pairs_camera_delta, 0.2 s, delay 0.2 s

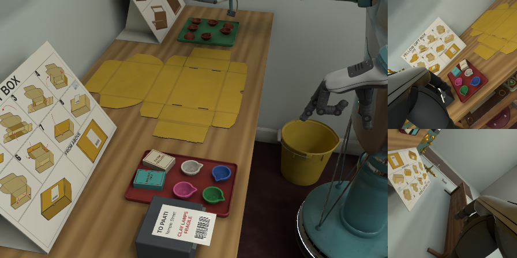R -17 -394 1094, -100 -7 -4, 0 48 -88, 72, tips 15 -12 123, 15 105 124, 6 44 75. L 267 -18 715, 0 77 64, 98 14 -17, 71, tips 15 12 123, 15 -104 124, 6 -44 74. Base. Camera 700, 0 -77 -64

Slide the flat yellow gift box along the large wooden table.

R: position x=-25 y=-12 z=+108 rotation rx=-27.3 ry=+39.7 rz=-8.6 grip=+1 thumb thumb_x=+0 thumb_y=+0 thumb_z=+0 index index_x=+0 index_y=+0 index_z=+1 middle middle_x=+0 middle_y=+0 middle_z=+0 | L: position x=+0 y=+0 z=+0 grip=+1 thumb thumb_x=+0 thumb_y=+0 thumb_z=+0 index index_x=+0 index_y=-2 index_z=+0 middle middle_x=+0 middle_y=+0 middle_z=+0 | base forward=+0 left=+0 turn_left=+0.0
